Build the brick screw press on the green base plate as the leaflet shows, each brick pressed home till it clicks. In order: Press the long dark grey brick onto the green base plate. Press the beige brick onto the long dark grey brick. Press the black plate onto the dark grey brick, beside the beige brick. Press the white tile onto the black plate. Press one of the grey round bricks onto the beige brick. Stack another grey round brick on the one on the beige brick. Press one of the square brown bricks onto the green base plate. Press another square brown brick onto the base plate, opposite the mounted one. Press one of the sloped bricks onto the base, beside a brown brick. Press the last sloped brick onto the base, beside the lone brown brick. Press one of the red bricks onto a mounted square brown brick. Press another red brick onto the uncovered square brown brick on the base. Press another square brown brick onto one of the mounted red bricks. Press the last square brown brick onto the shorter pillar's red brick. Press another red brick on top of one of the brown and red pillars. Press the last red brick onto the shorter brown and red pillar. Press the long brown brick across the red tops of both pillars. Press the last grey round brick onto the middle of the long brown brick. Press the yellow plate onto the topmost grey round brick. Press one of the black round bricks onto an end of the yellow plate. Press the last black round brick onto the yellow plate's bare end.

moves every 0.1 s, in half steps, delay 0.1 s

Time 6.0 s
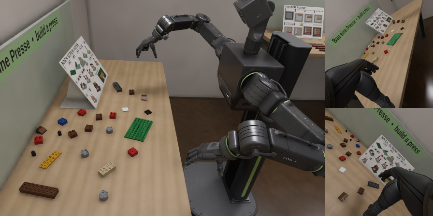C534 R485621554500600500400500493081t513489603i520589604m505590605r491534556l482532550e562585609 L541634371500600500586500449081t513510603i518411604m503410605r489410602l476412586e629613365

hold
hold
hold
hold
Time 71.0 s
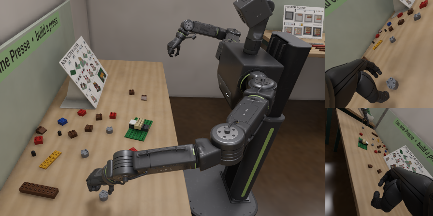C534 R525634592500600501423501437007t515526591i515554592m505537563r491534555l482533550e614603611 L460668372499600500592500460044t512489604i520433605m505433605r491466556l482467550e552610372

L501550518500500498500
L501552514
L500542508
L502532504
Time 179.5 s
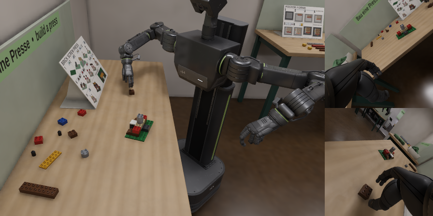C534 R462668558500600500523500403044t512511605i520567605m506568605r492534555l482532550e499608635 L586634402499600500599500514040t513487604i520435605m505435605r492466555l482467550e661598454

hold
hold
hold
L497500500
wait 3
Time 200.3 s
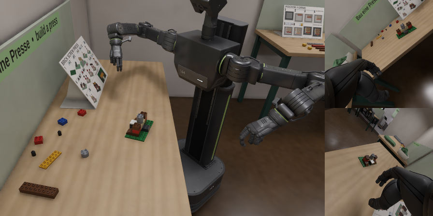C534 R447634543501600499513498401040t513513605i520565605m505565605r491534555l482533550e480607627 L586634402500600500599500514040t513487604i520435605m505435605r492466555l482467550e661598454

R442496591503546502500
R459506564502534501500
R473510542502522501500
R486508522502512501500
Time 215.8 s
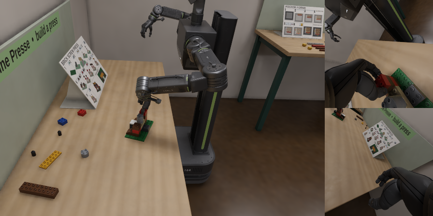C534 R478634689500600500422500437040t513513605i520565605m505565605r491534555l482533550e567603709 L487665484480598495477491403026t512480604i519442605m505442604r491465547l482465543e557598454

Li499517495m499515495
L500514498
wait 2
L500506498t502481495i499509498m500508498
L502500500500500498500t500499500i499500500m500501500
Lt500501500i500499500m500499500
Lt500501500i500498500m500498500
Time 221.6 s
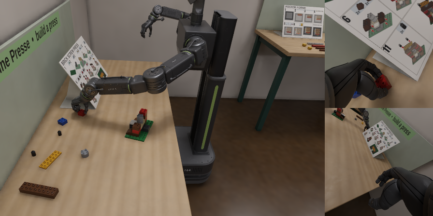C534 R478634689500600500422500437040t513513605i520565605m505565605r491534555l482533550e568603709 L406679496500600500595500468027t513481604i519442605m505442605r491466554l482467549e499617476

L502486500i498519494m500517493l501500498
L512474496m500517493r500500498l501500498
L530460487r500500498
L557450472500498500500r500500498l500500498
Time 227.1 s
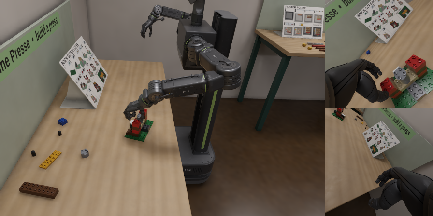C534 R478634689500600500422500437040t513513605i520565605m505565605r491534555l482533550e567603709 L478658459503600503595498470040t512488604i520435605m506435605r491466552l481466547e570596457

L445466472496542494500t500499500l501500501
L447478476496540496500
L453488480496534498500
L467498487496524498500l500500501
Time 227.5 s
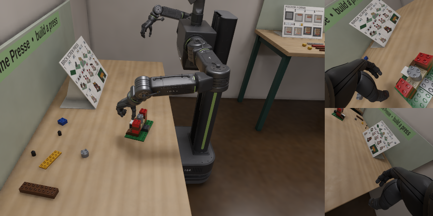C534 R478634688500600500422500437040t513513605i520565605m505565605r491534555l482533550e567603709 L470652455506600500586495449040t513487604i520435605m506435605r491466555l482467549e558599454

hold
hold
hold
L502498500l501501500
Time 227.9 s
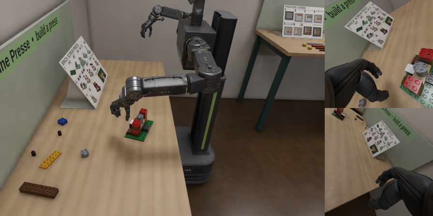C534 R478634688500600500422500437040t513513605i520565605m505565605r491534555l482533550e567603709 L466652453507600498580493440040t512487604i520435605m506435605r491466556l482467550e551600454

hold
B500501499
B498505497
B496511494
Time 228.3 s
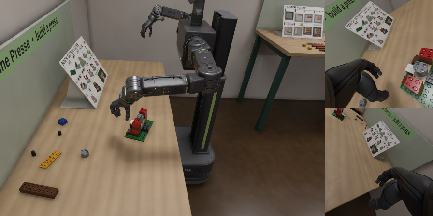C534 R478634688500600500422500437040t513513605i520565605m505565605r491534555l482533550e568603709 L465652453507600497580493440040t512487604i520435605m506435605r491466556l482467550e551600454

B494518490
B492524487
B489530483
B488535480
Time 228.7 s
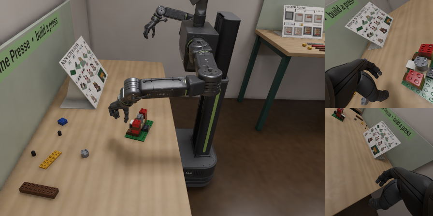C534 R485634683500600500420500440040t513513605i520565605m505565605r491534555l482533550e574603702 L465652448507600497578493438040t512487604i520435605m506435605r491466556l482467550e551600448

B486541477
B485546474
B483551471
B482555469
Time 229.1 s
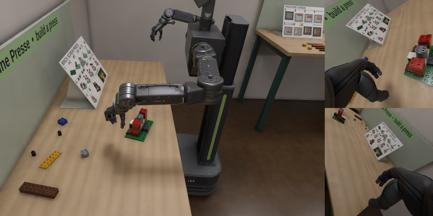C534 R499634671500600500416500446040t513513605i520565605m505565605r491534555l482533550e588603685 L462652438507600496573493432040t512487604i520435605m506435605r491466556l482467550e548600433

B481558467
B480562465
B479565463
B478568462
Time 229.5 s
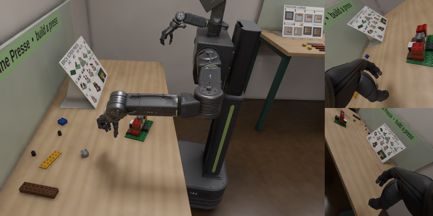C534 R518634652500600500411500454040t513513605i520565605m505565605r491534555l482533550e607603658 L458652425506600496566493426040t512487604i520435605m506435605r491466556l482467550e543600411

B478570461
B477571460
B477572459
B477572459
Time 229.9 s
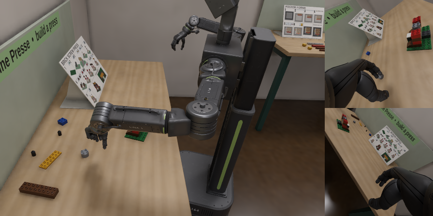C534 R537634628500600500406500465040t513513605i520565605m505565605r491534555l482533550e626603624 L451652409506600495557493418040t512487604i520435605m506435605r491466556l482467550e534600386

B477572459
B477571460
B477570461
B478568462
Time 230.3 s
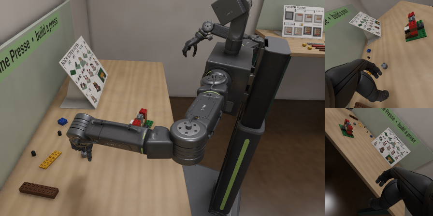C534 R554634601500600500403500476040t513513605i520565605m505565605r491534555l482533550e641603586 L442652393505600495547493412040t512487604i520435605m506435605r491466556l482467550e522600361

B479566463
B480563464
B481559466
B482555468
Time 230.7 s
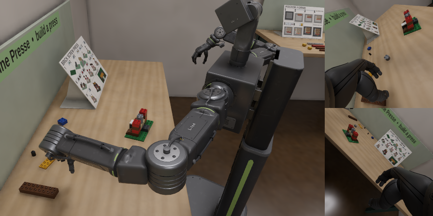C534 R566634575500600500401500487040t513513605i520565605m505565605r491534555l482533550e651603550 L432652381504600494537493407040t512487604i520435605m506435605r491466556l482467550e508600339

B483551471
B484547474
B486542477
B488537479
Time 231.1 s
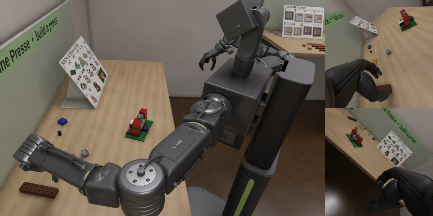C534 R573634554500600500400500495040t513513605i520565605m505565605r491534555l482533550e657603521 L424652372504600494530493405040t512487604i520435605m506435605r491466556l482467550e495600324

B490531482
B491525486
B493518490
B495512493
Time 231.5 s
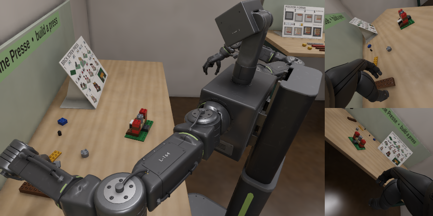C534 R576634542500600501400500500040t513513605i520565605m505565605r491534555l482533550e658603503 L419652367504600494525493403040t512487604i520435605m506435605r491466556l482467550e487600314

B498507496
hold
hold
hold
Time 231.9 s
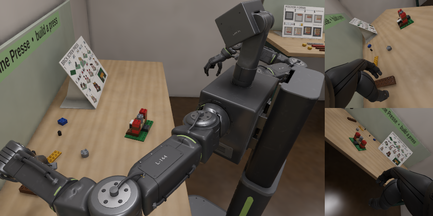C534 R577634539500600500400500501040t513513605i520565605m505565605r491534555l482533550e659603498 L417652366504600494524493403040t512487604i520435605m506435605r491466556l482467550e484600312

hold
hold
hold
hold
L488502508499508501500t500502500i500498500m500497500
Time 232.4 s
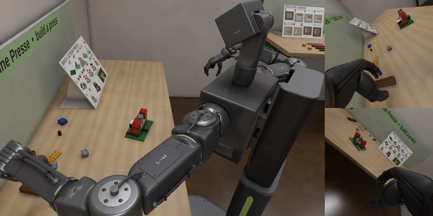C534 R577634539500600500400500501040t513513605i520565605m505565605r491534555l482533550e659603499 L418652366504600494524493403040t512487604i520435605m506435605r491466556l482467550e484600312

L472506517497516500500
L453524526496528501500
L443542532493534501500
L440558535493540501500
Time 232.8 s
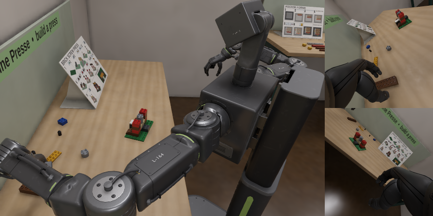C534 R577634539500600500400500501040t513513605i520565605m505565605r491534555l482533550e659603499 L414653368503600492517492402043t512488604i520433605m506432605r491466556l482467550e480601316

L441564533491540502500
L452560527494536502500
L463550522496530504500
L475536514496520504500
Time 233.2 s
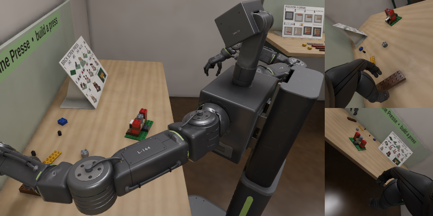C534 R577634540500600500400500501040t513513605i520565605m505565605r491534555l482533550e659603499 L404663373501599488495488401044t512489604i520433605m506432605r491466556l482467550e468606331

L484524509497514503500
L493514504
hold
hold
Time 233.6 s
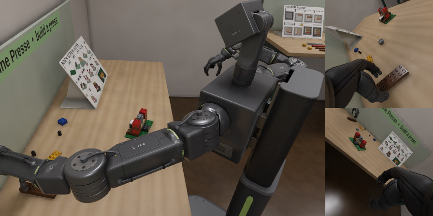C534 R577634540500600500400500501040t513513605i520565605m505565605r491534555l482533550e659603498 L400668375498599487485487402044t512489604i520433605m506432605r491466556l482467550e464609338

hold
L510518505511500501500
L515536508521500500500
L518548508524500497500
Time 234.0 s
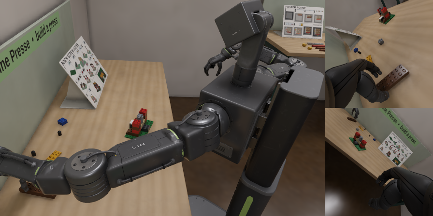C534 R577634540500600500400500501040t513513605i520565605m505565605r491534555l482533550e659603498 L401670376498599489485489402044t512489604i520433605m506432605r491466556l482467550e464610338

L514546506520500498500
L508540503
L504530502
L503520500
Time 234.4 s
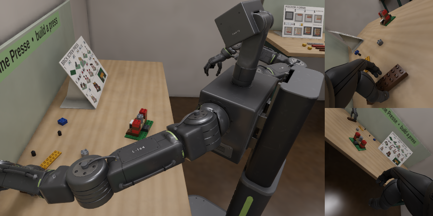C534 R577634540500600500400500501040t513513605i520565605m505565605r491534555l482533550e659603498 L402678377499600499485499401044t512489604i520433605m506432605r491466556l482467550e465614337

hold
hold
L501498499
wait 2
Lt500495500i500505500m500505500
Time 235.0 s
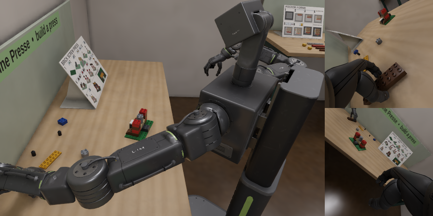C534 R577634540500600500400500501040t513513605i520565605m505565605r491534555l482533550e659603498 L403679377499600500485500401044t512489604i520433605m506432605r491466556l482467550e465615338

hold
Lt500495500i500505500m500505500
Lt500496500i500505500m500504500
Lt500496500i500505500m500504500
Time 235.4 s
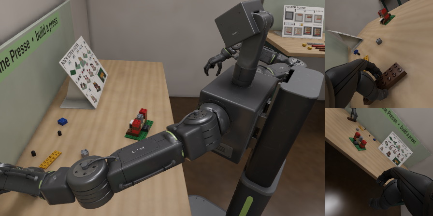C534 R577634540500600500400500501040t513513605i520565605m505565605r491534555l482533550e659603498 L403679377499600500485500401033t512484604i520438605m506437605r491466556l482467550e465615338

Lt500496500i500505500m500504500
Lt500501500i501500500m500504500
Lt500497500i500502500m500501500
Lt501488498i499506499m500504499r500500498l500499499
Lt502479495i499510498m499507498l500500498
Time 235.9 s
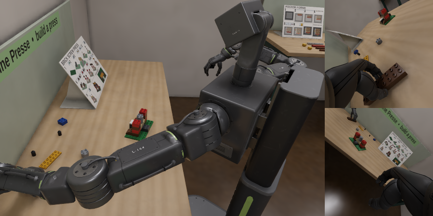C534 R577634540500600500400500501040t513513605i520565605m505565605r491534555l482533550e659603498 L403679377499600500485500401029t512483605i520441606m506441605r491466556l482467550e465615338

L501496499t502478494i499511497m499509497r500500497
L501488499t502478493i499513496m499511496l501500498
L508476506500496500500r500500498l501499498
L520464522500490500500r500500498
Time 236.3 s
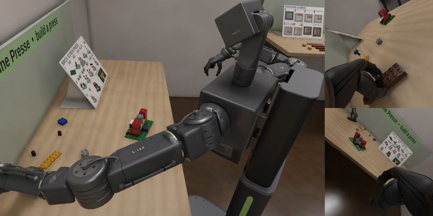C534 R577634540500600500400500501040t513513605i520565605m505565605r491534555l482533550e659603498 L403679377499600500485500401026t512481604i520442605m505441605r491466553l482467547e465615338

L540456545500478500500i498512497r500500498l500500498e521464449
L561452569500468500500
L579452585501460499500r500500498l500500498
L588454596503456500500
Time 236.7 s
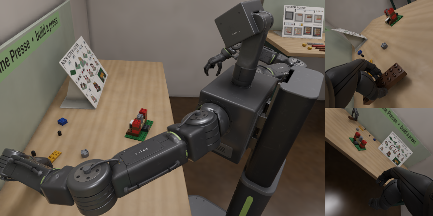C534 R577634539500600500400500501040t513513605i520565605m505565605r491534555l482533550e659603498 L409672385499600498497498400026t512481604i520442606m505442605r492466550l482467545e468610331

L589458600503454500500r500499498
L590460602503454500500
L590462604504454499500
L590464604504454499500
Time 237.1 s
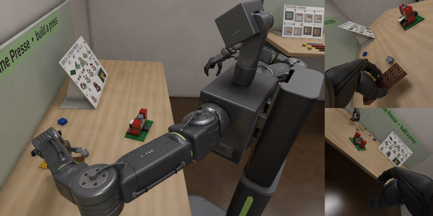C534 R577634540500600500400500501040t513513605i520565605m505565605r491534555l482533550e659603499 L423665401499600498523498403026t512481604i520442606m505442605r492466548l482466544e473606324

L590466604504454499500r500499499l500499499
L590468602503454500500
L589470603503454500500e461506556
L589470603503454500500
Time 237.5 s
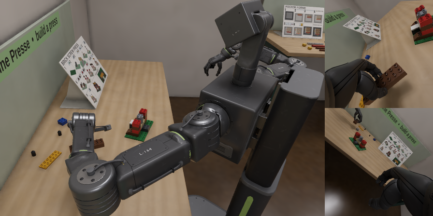C534 R577634540500600500400500501040t513513605i520565605m505565605r491534555l482533550e659603499 L438660418500600498547499412026t512481604i520442606m505442605r492465548l482466543e471606326

L589472603503454500500
L589474603503454500500
L590476604503454500500e447510639
L593478605501454499500e450476660
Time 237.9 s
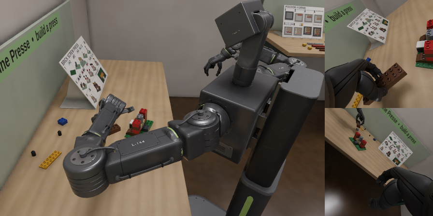C534 R577634540500600500400500501040t513513605i520565605m505565605r491534555l482533550e659603499 L452656435500600499568499427026t512481604i520442606m505442605r492465548l482466543e463608340

Re501498501 L593482605501454499500e458410685
L592484603500454500500e481358701
L588488599499454501500e515338712
L584492597499452501500e549352711
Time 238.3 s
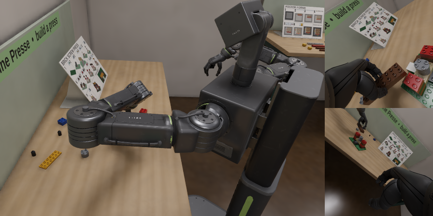C534 R577634540500600500400500501040t513513605i520565605m505565605r491534555l482533550e659603498 L468654454501600500584499446026t512481604i520442606m505442605r492465548l482466543e455598368

L577498587500456503500e568392691
L567504575500464503500e570430654
L551508554501474501500e559462611
L535510536501482499500e544480573
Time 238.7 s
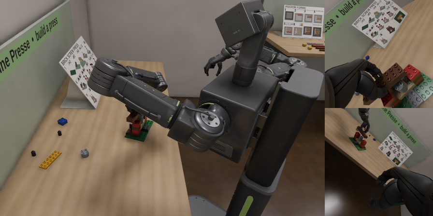C534 R577634540500600500400500501040t513513605i520565605m505565605r491534555l482533550e659603498 L480654468500600499595500468026t512481604i520442606m505442605r492465548l482466543e464578400

L520510520501488499500e529490544
L511506509
hold
hold
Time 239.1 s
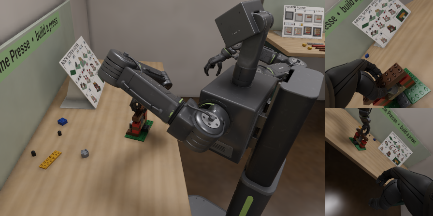C534 R577634540500600500400500501040t513513605i520565605m505565605r491534555l482533550e659603498 L483655472500600500597500475026t512481604i520442606m505442605r492465548l482466543e470575410

hold
L500502497
L500504497e507494507
L499506496e511486509
L497506497501498501500e515480511
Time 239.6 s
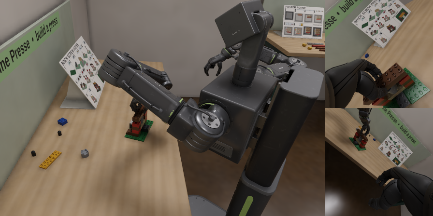C534 R577634540500600500400500501040t513513605i520565605m505565605r491534555l482533550e659603498 L483656472500600500597500475026t512481604i520442606m505442605r492465548l482466543e470575410

L500506497e514482509
L500504497e514484509
L501504499e512488511
L500506497e512488511
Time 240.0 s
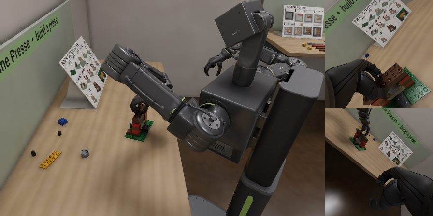C534 R577634540500600500400500501040t513513605i520565605m505565605r491534555l482533550e659603498 L483657472499600500597501475026t512481604i520442606m505442605r492465548l482466543e472572412

L500510497e509494510
L500512497e505502509
L500514497e501508507
L500518497e500510506
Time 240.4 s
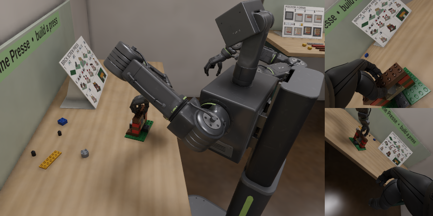C534 R577634540500600500400500501040t513513605i520565605m505565605r491534555l482533550e659603498 L483658472499600500597501475026t512481604i520442606m505442605r492465548l482466543e474571413

Le500510506
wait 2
L500518497t503473491i498514496m500512496r500499499
L500520497t505462483i497521493m500518493r500499500
L500522497t506459480i497522492m499520492
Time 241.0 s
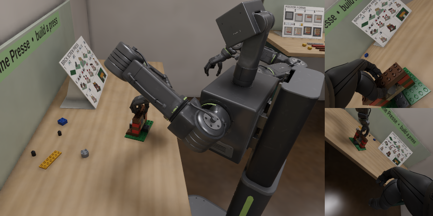C534 R577634540500600500400500501040t513513605i520565605m505565605r491534555l482533550e659603499 L483659472499600500597501475026t512481604i519442605m505442604r492464547l482466543e474571413

L500524497t506459479i498523491l500499500
Lr500500499
L499524496
hold
hold
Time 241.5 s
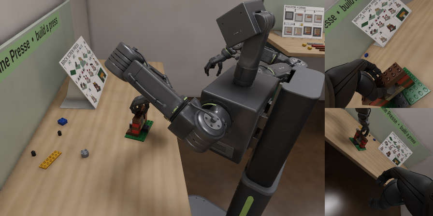C534 R577634539500600500400500501040t513513605i520565605m505565605r491534555l482533550e659603499 L483659472499600501597501475025t512480604i520443605m503442604r492464547l482465543e474572414

L499510496t505464484i497519493m501517493
L499498496t504468487i497517494m501515494
L499494496t504471489i498516495m501513495
L500492497t503472491i499515496m500512496
L500490497t503474491i499514496
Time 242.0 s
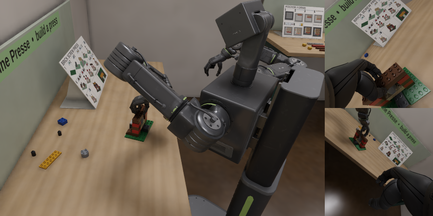C534 R577634540500600500400500501040t513513605i520565605m505565605r491534555l482533550e659603499 L483658472499600500597501475026t512480604i520442605m505442604r492464547l482465543e474571413

L502488496t503475492i498513496m500511496
Lm500511496
L500492497t503476493i498512497
Lm500510497
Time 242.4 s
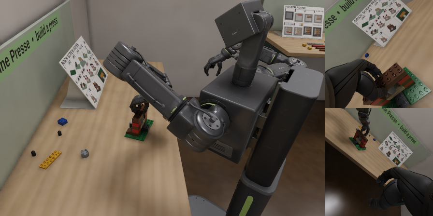C534 R577634540500600500400500501040t513513605i520565605m505565605r491534555l482533550e659603498 L483657472499600500597501475026t512481604i520442605m505442605r492464547l482465543e474570412

Lt503477493i499512497
L501498499
hold
Lm499511496
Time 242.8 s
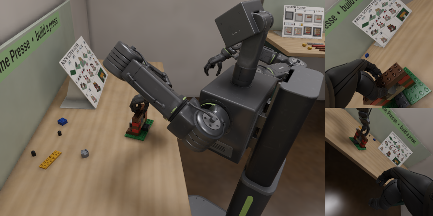C534 R577634540500600500400500501040t513513605i520565605m505565605r491534555l482533550e659603498 L483657472500600500597500475026t512480604i520442606m506441605r492464547l482465543e474570412

hold
hold
L500502497
L500506497
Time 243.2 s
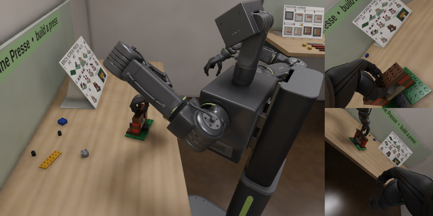C534 R577634540500600500400500501040t513513605i520565605m505565605r491534555l482533550e659603498 L483657472499600500597501475026t512480604i520442606m505441605r492464547l482465543e474570412

L500508497
L500510497
L500512497
L500516497e502506509
